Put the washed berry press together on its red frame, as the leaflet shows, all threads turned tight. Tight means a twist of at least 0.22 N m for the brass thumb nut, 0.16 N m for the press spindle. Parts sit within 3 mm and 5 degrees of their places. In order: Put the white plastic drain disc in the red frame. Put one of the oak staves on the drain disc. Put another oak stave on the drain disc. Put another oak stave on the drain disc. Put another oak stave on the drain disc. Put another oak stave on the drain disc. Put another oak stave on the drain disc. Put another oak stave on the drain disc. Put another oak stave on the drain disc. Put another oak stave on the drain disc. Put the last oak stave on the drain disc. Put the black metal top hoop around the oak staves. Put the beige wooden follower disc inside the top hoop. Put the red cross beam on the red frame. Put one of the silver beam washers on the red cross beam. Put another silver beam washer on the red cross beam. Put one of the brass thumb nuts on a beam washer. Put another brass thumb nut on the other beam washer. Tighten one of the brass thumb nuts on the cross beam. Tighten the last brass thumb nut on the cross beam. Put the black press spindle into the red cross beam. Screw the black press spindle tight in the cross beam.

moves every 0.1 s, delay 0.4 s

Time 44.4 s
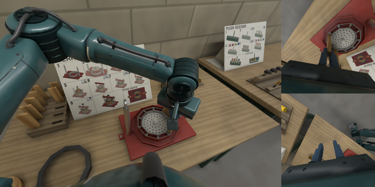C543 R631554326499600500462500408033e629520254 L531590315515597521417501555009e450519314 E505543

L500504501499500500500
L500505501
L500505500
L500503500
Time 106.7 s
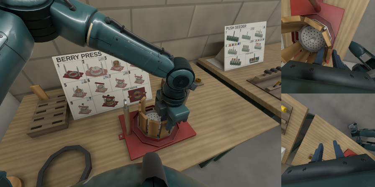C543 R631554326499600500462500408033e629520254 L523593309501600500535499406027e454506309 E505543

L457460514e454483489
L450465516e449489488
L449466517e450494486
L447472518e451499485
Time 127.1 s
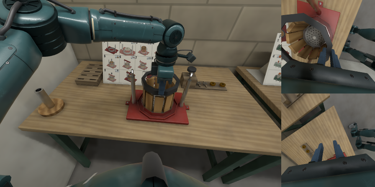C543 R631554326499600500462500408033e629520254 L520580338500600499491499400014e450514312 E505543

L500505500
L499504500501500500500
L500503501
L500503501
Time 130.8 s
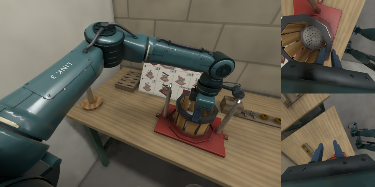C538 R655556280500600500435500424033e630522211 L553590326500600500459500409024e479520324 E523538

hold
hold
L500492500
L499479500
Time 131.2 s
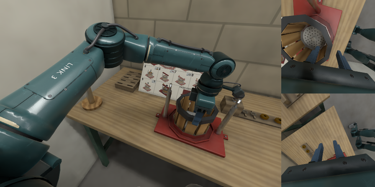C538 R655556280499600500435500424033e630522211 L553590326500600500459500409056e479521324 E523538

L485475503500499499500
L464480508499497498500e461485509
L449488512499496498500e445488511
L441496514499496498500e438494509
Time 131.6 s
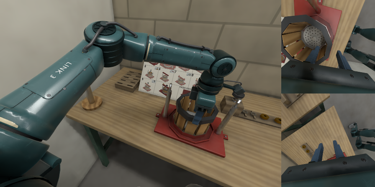C538 R655556280499600500435500424033e630522211 L553587326500600500459500409056e479520324 E523538

L439501515499496498500e435502506
L439503516498495497500e434506501
L439503518498495497500e436507495
L439502520499496498500e439509490
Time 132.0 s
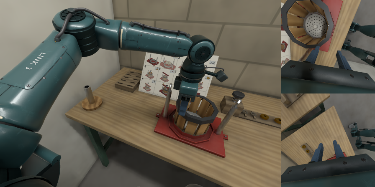C538 R655556280499600500435500424033e630522211 L536580330504600499463501407056e463514327 E523538

L440502521499496498500e442511485
L441502522499495498500e446515482
L442502524499495498500e451515479
L442502526499496497500e457513477
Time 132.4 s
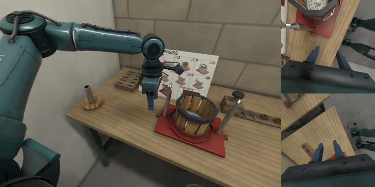C538 R655556280499600500435500424033e630522211 L509580337509600498470500405056e434516327 E523538

L443501528499496497500
L444501529499495498500
L445502530500495498500
L446502531500495497500
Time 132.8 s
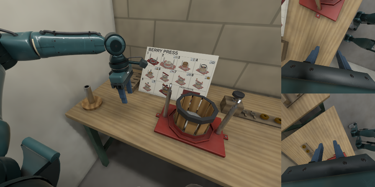C538 R655556280499600500435500424033e630522211 L482581348513599497477500403056e409522319 E523538

L446501533499496497500
L448501535500496497500e495502495
L451503534500495498500
L454503533500496498500
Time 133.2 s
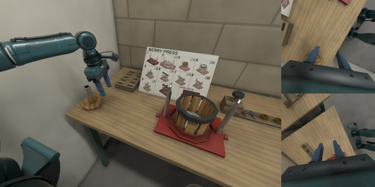C538 R655556280499600500435500424033e630522211 L457582360518598497484500401056e395529310 E523538

L464507526501497498500
L478510517501498499500
L489508510
L497503505500499500500
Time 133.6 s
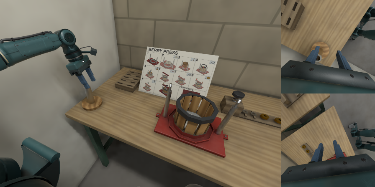C538 R655556280499600500435500424033e630522212 L434583375523597497491499400056e392531307 E523538

L500501501
hold
hold
L501505501
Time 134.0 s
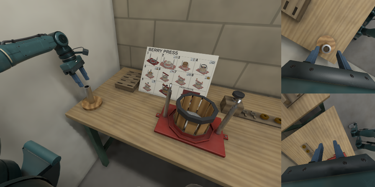C538 R655556280499600500435500424033e630522211 L425586382525597498493500400056e394532309 E523538

L502513501
L502520501
L501524501
L500522501
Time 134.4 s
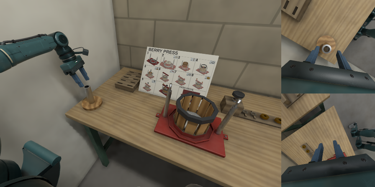C538 R655556280499600500435500424033e630522211 L425586382525597498494500400056e394532310 E523538

L500517501e501501500
L500510500
L500504500
hold
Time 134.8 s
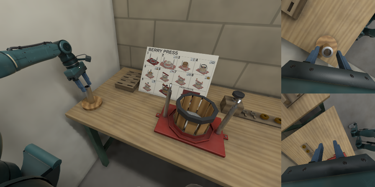C538 R655556280499600500435500424033e630522211 L425595382525597498494500400056e395534310 E523538

hold
L500499500500500501467
hold
hold
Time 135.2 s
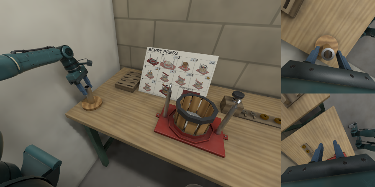C538 R655556280499600500435500424033e630522211 L425600382525597498494500400056e395535311 E523538

hold
hold
hold
hold
L501492499
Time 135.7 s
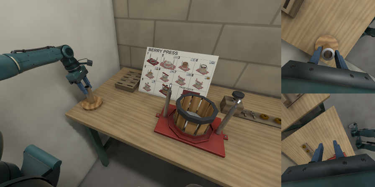C538 R655556280499600500435500424033e630522211 L425599382524597498494500400038e395535311 E523538

L502480498
L514466496501499499500
L531459490501498499500
L545458487500498499500
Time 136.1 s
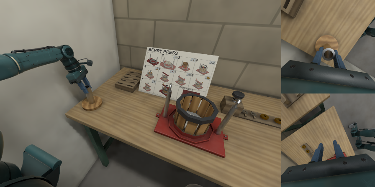C538 R655556280499600500435500424033e630522211 L425599382524597498494499400033e395535311 E523538

L551462485500498499500e507485504
L552464485500497500500e510482505
L552464484500497500500e514483509
L553464484500498499500e518482511
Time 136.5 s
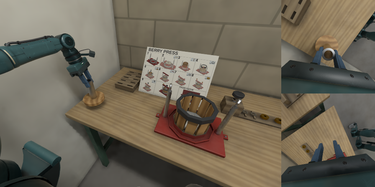C538 R655556280500600500435500424033e630522211 L435585379524597499496500400033e394532310 E523538

L553465484500497499500
L552465484500497500500
L552464484500498500500
L552464485500497500500e531475509
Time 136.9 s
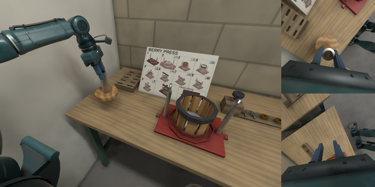C538 R655556280500600500435500424033e630522211 L458570373524597500500500400033e399525312 E523538

L552464485501497499500e534474508
L552465484501497500500e537476507
L552465484500497500500e541477505
L554468484500497499500e543478502
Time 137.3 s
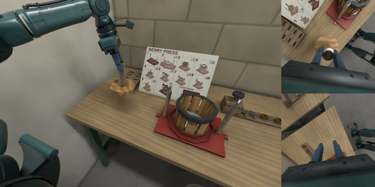C538 R655556280500600500435500424033e630522211 L482555366524597501504499400033e410517318 E523538

L556473484501497499500e546481500
L558482483501497500500e548485499
L559492482500497500500e550489498
L561498482500497499500e552493496
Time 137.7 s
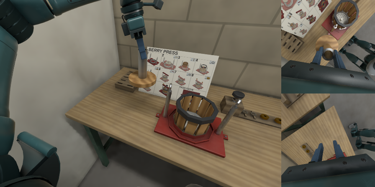C538 R655556280500600500435500424033e630522211 L505540359524597502510499400033e427506321 E523538

L561499482500497499500e554497492
L556510483500497500500e550503492
L549527486500497500500e541510495
L537540490e528515500
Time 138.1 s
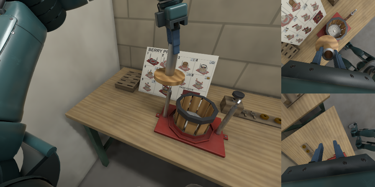C538 R655556280500600500435500424033e630522211 L532534352524597503514499401033e449499321 E523538

L525547494501498500500e518518504
L514542497e509516505
L505530499e503511505
L500515500e499506504
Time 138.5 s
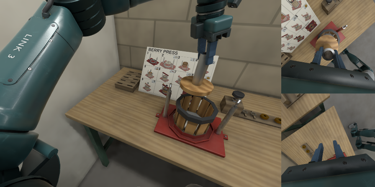C538 R655556280499600500435500424033e630522211 L556542345524597504518499402033e471500318 E523538

L498504500e499502502
Le499500500
hold
L499498500
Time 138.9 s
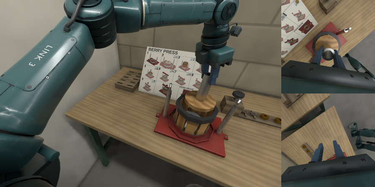C538 R655556280499600500435500424033e630522211 L562559343524597505520500402033e476507320 E523538

hold
L500499500
L500502500
L500507500
L499515500
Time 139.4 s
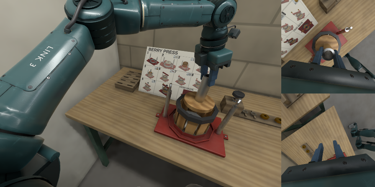C538 R655556280499600500435500424033e630522211 L561559343524597505520500402033e476508320 E523538

L499523500
L499530500e501509505
L500534500e502512505
L500534500e502516506
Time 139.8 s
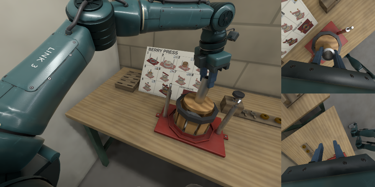C538 R655556280499600500435500424033e630522211 L561562344524597505520500402033e475509321 E523538

L499533500e502514505
L499526500e503510503
L499519499e503510503
L499514499e502507502
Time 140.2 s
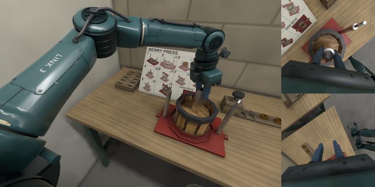C538 R655556280499600500435500424033e630522211 L561577344524597505520500402033e475514323 E523538

L500510500500500500500e502505501
L500507500e502505501
L500505500e501502500
L499502500
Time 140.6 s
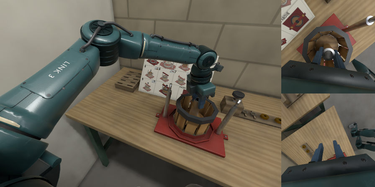C538 R655556280499600500435500424033e630522211 L561589343524597505520500402033e476520325 E523538

L499501499
hold
hold
hold
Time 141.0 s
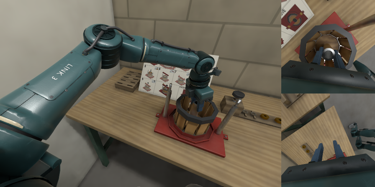C538 R655556280499600500435500424033e630522211 L561593344524597505520500402033e477522325 E523538

L500499499
L500498498
hold
L500499499
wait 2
L500501500500500501513
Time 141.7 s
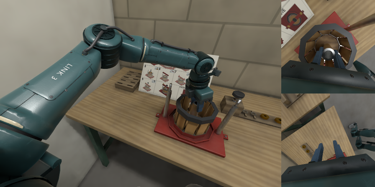C538 R655556280499600500435500424033e630522211 L561593343524597505520500402033e476522325 E523538

hold
hold
hold
L499498500
L500488500
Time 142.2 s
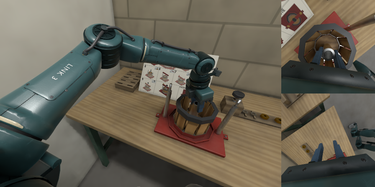C538 R655556280500600500435500424033e630522212 L561593343524597505520500402039e477522325 E523538

L500475500500500499500
L500462500
L500454499e498477493
L500452499
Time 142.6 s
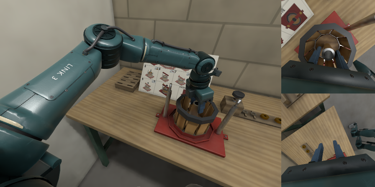C538 R655556280499600500435500424033e630522211 L561592343523597505520500402046e477522325 E523538

L500457499
L500468500
L500480500
L500491500
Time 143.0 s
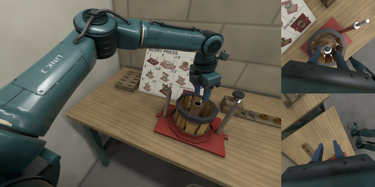C538 R655556280499600500435500424033e630522211 L561575343524597505520500402046e475515324 E523538

hold
hold
hold
B500502496
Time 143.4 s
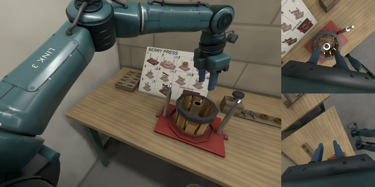C538 R655556280499600500435500424033e630522211 L561562343524597505520500402046e475509321 E523538

B500506489
B500510482
B500514475
B500517469
B500521463
B500524457
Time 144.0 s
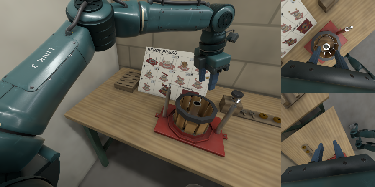C538 R655556280499600500435500424033e630522211 L561562343524597505520500402046e475509321 E523538

B500527451
B501529446
B501531443
B501533439
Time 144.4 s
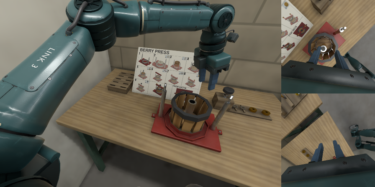C538 R655556280499600500435500424033e630522212 L561562343524597505520500402046e475509321 E523538

B501535436
B501536434
B501537433
B502537432
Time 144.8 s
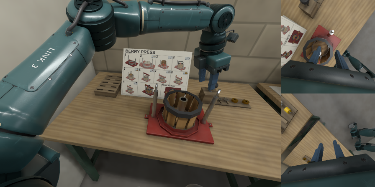C538 R655556280499600500435500424033e630522211 L561562343524597505520500402046e475509321 E523538

B502537431
B501537432
B501536434
B501535436
